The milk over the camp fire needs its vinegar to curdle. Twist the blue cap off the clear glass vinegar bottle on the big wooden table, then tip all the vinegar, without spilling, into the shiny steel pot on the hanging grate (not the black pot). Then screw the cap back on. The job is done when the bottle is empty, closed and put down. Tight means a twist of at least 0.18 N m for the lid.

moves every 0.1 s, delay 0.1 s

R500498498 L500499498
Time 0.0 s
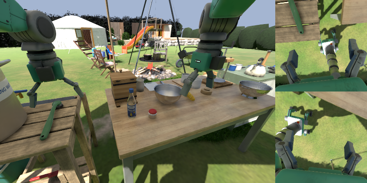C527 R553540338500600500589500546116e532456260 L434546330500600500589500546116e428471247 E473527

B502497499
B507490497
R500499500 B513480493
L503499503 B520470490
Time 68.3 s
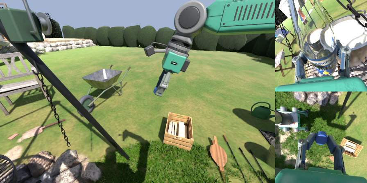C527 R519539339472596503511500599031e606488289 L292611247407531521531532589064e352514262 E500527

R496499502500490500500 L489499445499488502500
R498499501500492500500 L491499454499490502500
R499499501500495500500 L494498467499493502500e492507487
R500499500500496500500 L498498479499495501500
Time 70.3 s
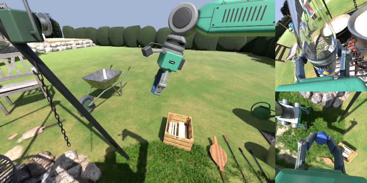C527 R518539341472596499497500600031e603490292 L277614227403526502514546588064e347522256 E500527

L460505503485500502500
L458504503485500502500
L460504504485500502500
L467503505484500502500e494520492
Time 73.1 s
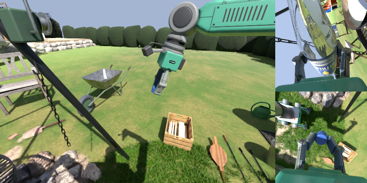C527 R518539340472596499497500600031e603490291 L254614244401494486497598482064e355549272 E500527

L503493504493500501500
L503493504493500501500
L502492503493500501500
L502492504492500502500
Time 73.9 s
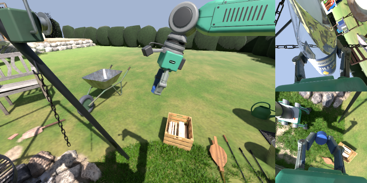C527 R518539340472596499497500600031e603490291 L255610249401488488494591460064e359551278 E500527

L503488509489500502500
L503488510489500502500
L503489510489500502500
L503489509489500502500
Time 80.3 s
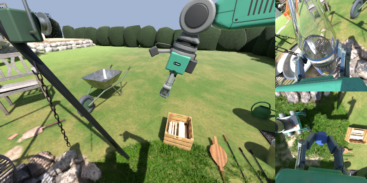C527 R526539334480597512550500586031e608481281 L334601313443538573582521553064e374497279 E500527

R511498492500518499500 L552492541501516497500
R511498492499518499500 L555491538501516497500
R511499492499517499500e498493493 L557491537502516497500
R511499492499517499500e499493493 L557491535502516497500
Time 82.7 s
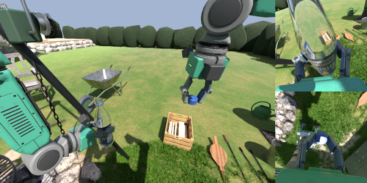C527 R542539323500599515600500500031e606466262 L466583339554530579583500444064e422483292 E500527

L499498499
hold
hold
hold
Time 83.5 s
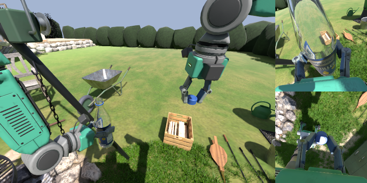C527 R542539323500599515600500500031e605466262 L466583339554530579583500444064e422483292 E500527

hold
hold
B498496496
B495490488
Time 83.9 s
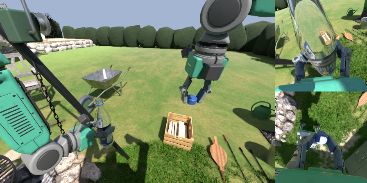C527 R542539323500599514600500500031e606466262 L466583339554530579583500444064e422483292 E500527

B491483478
R506499497 B487476469
B482469462
B479463454
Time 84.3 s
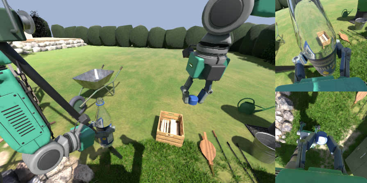C527 R543539323500599514600499500031e609466261 L467583339554529579582500443064e425483291 E500527

R504499497500500500500 B476458446
B472454440
B469450435
B467446430
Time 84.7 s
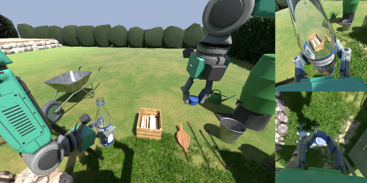C527 R543539323500599514600500500031e603466266 L467583339554530579583500443064e418483291 E500527

B465443426
B463441423
R501498498 L501497498 B463440421
B462439420
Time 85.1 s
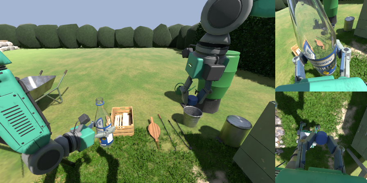C527 R542539323500599514600500500031e606466261 L466583339554530579583500444064e422483291 E500527

B462440421
B463441423
B465443425
B466445428
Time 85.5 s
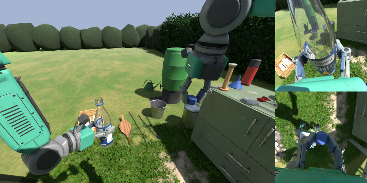C527 R542539323500599514600500500031e600466266 L466583339554530579583500444064e416483291 E500527

B468448432
B471452438
B475457444
B478463451
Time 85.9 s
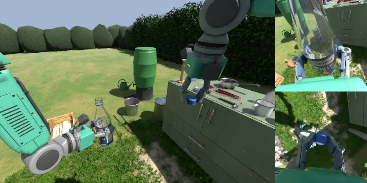C527 R541539323500599515600500500031e600465265 L465583339554530579583500444064e416484292 E500527

L496499499500500499500 B482468459
B485474467
L497498499 B489481475
B493488484
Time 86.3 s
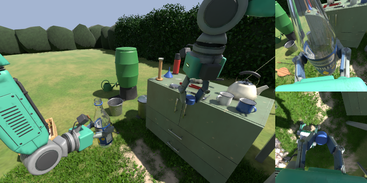C527 R541539323500599515600500500031e601465264 L465583339554530579583500444064e417484292 E500527

hold
B501496496
B504492493
B507485487
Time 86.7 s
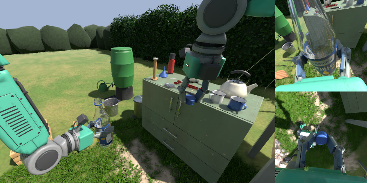C527 R541539323501599514600499500031e605465263 L466583339554529579583499444064e421484292 E500527

B511477481
B513470474
B515464469
B517460464
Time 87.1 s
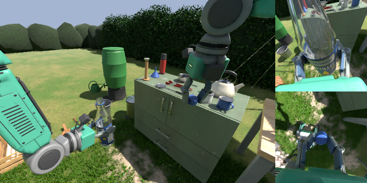C527 R543539323501599514600499500031e609466262 L468583339554529579582499443064e425483292 E500527

B520455459
B522451454
B523447451
B524443448
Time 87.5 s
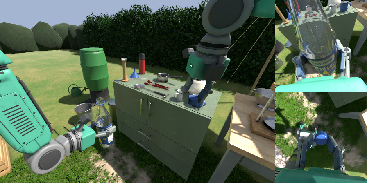C527 R543539323501599514600499500031e607466262 L467583339554529579583500444064e424483292 E500527

B525439445
B526436442
B527434440
B528433439
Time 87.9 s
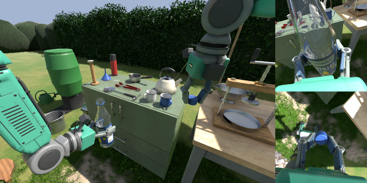C527 R543539323500599514600500500031e602466262 L467583339554529579583500444064e418483288 E500527

B528433439
B527433440
L499497497501500500500 B527434441
B526436442
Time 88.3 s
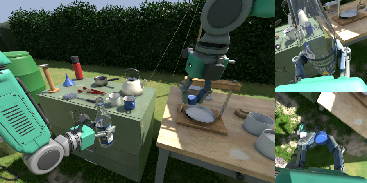C527 R542539323500599514600500500031e606466262 L466583339554529579583500444064e422483292 E500527

L500498498 B525438444
B524441447
B524445450
B522449454
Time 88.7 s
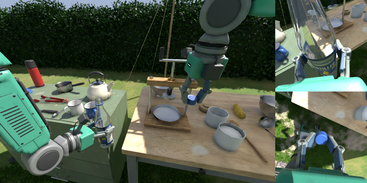C527 R542539323500599514600500500031e601465262 L466583339554529579583500444064e417484289 E500527

B520454458
B517459462
B515465467
B513471473
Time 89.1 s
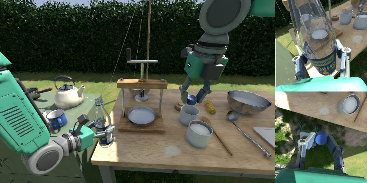C527 R541539323500599514600500500031e601465262 L465583339554529579583500444064e417484290 E500527

B511477479
B508483485
B504490491
hold
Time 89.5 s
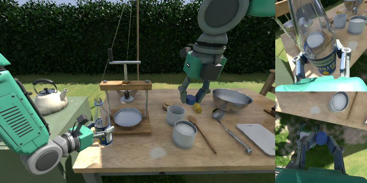C527 R541539323500599514600500500031e602465262 L465583339554529579583500444064e419484292 E500527

hold
hold
hold
hold
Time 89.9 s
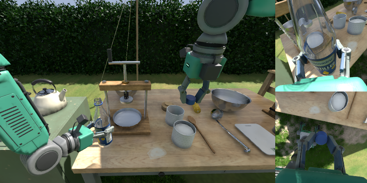C527 R541539323501599514600499500031e604465262 L465583339554529579583500444064e421484292 E500527

hold
hold
hold
hold
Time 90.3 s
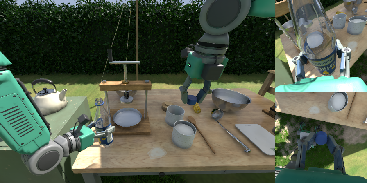C527 R542539323500599514600500500031e605466262 L466583339554529579583500444064e421484292 E500527

hold
R496498500500494500500 L501501500
R492498501500487500500 L503505501
R486498503499478500500 L506510503
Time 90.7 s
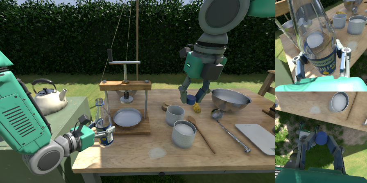C527 R540539324499599514600499509031e605466264 L467584340554529579583500444064e422485293 E500527

R480498505499469500500 L508515504
R475497507499461500500e496518529 L509520506
R471498507498455499500e493521533 L510523507
R470499508498453499500e488521533 L512523507
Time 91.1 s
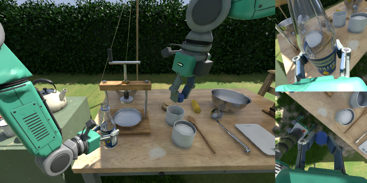C527 R529539327493599508574500567031e603473274 L471595343554529579583500444064e426494299 E500527

R470500508499452499500e484521532 L512523507
R470501507500452499500e481521531 L511522506
R470502507500452499500e477521529 L509519505
R470503507500452498500e474521527 L507514503
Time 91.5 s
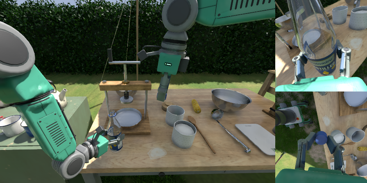C527 R517540331491600502520500598031e595481286 L476604346554529579583500444064e430505305 E500527

R470504507500452498500e471522526 L505509502
R470506507501452499500e470522523 L503504501
R471507507501452499500e468521521
R471508507502452499500e467521518
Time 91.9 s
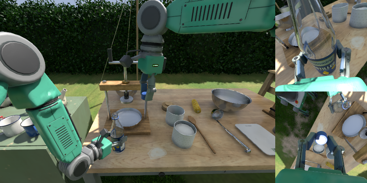C527 R503543335495600496443500582031e583490296 L477607347554529579583500444064e432508306 E500527

R471508508502452499500e466521516
R471510508502452499500e465522514
R471511508502452499500e465521511 L500498499
R471513508503452500500e466520508
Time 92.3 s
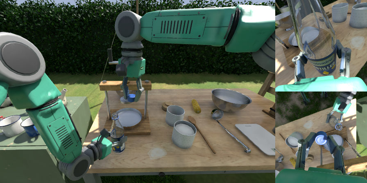C527 R490548339499600496403500524031e568498302 L477607347554529579583500444064e432508306 E500527

R472513508503453500500e468520506
R474514507503456501500e472520505
R477515506504461502500e478518504
R484517505507470502500e490514504
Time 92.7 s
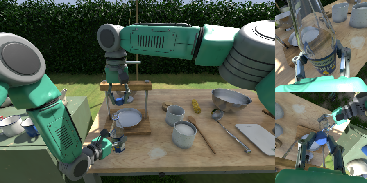C527 R480554342500600500405500469031e556506303 L477607347554529579583500444064e432508306 E500527

R490517503509480503500
R495517501510489505500
R499517500510496506500
R502515499509499505500
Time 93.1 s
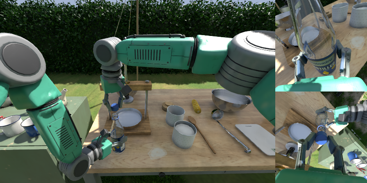C527 R477564344492599515413501451031e560508305 L478607347554529579583500444064e432508306 E500527

R501511499507500504500
R501506499504500503500
R501502498502500502500
R501500499
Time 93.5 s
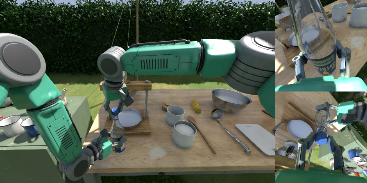C527 R477567344488597521413500450031e564508306 L477607347554529579583500444064e432508306 E500527

hold
hold
R501498498
hold
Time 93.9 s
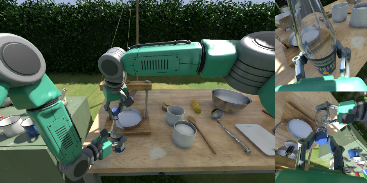C527 R477567344488597520413500451031e564508306 L477607347554529579583500444064e432508306 E500527

hold
R502498498
R503498498
hold
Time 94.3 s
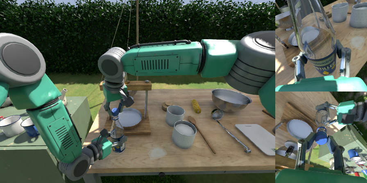C527 R477567344488597520413500451031e564508306 L477607347554529579583500444064e432508306 E500527

hold
hold
hold
R500500498
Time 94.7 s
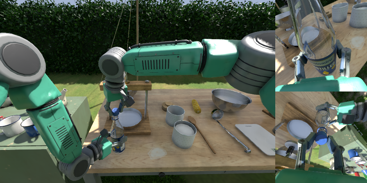C527 R477567344488597520413500451031e564508306 L477607347554529579583500444064e432508306 E500527

R500502498
R500502499
R500502499
R500502499
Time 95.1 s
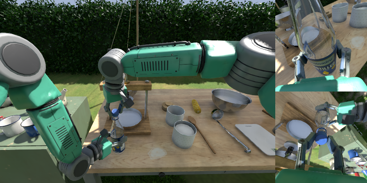C527 R477568344488597520413500451031e564509306 L477607347554529579583500444064e432508306 E500527

R500501500
R500500501
R500500501
R500500501500500500500
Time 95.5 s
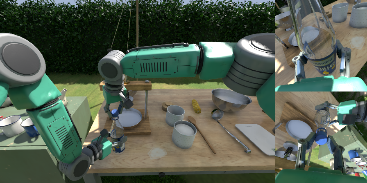C527 R476569344488597520413500451031e563509306 L477607347554529579583500444064e432508306 E500527

R501500500499500500500
R501500499499500499500
R501500499e497507502
hold
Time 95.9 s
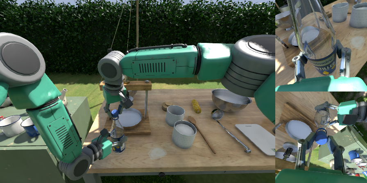C527 R476570345490598519413500450031e562510306 L477607347554529579583500444064e432508306 E500527

hold
hold
R501500499496500498500
R500501499493500497500
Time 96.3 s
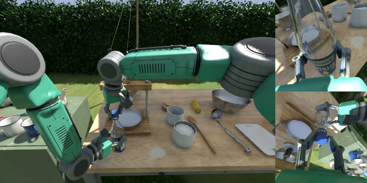C527 R476570345491598517413500451031e561511306 L477607347554529579583500444064e432508306 E500527

R500501499491500496500
R500501500491500495500
R501501499492500495500
R501502499494500496500
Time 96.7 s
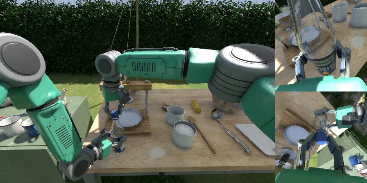C527 R476571345498600502413500451031e554515306 L477607347554529579583500444064e432508306 E500527

R502501499496500498500
R502501498498502499500
R501500498500511500500
R501499498500523500500
